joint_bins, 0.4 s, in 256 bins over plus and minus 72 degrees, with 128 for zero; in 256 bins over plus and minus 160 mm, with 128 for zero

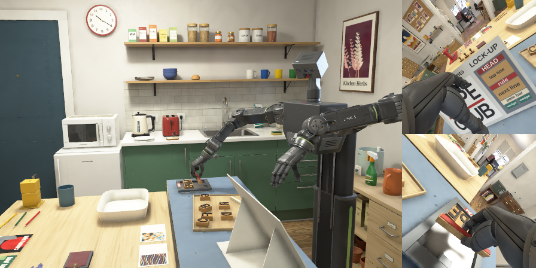R joints 69 75 -96 105 38 -47 67, 503 -393 66, -1 -5 -100, 98 -20 0, 7, tips 12 29 104, 20 48 105, 5 49 105, -9 35 47, -18 35 43. L joints -20 108 14 106 88 -44 29, 511 415 271, 0 0 -100, -100 0 0, 81, tips 13 10 103, 18 -89 104, 3 -90 105, -11 -90 102, -24 -88 86. Torso joints 811. Base. Camera 1171 1290 610, -38 -91 -16, -92 38 -1

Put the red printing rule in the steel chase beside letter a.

128 128 128 128 128 128 128 0 128 128 128 128 128 128 128 128 128 128 128 128 128 128 128 128 128 128 128 128 128 128 255 128 128 128 128 128 128 128 128 128 128 128 128 128 128 128 128 128 128 128
